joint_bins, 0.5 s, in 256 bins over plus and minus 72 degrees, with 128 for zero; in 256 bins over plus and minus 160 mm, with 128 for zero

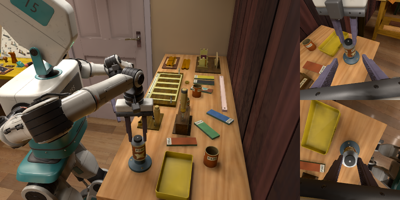R joints 126 31 -111 102 -60 83 150, 424 -122 144, 0 0 -100, -100 -7 0, 44. L joints 69 35 -51 135 -107 78 28, 377 -24 172, 32 -67 -67, -90 -44 0, 76. Torso joints 329. Base. Camera 538 -739 705, -8 84 -53, 100 7 -4

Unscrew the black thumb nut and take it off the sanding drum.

128 128 128 128 128 128 129 8 128 128 128 128 128 128 128 151 128 128 128 128
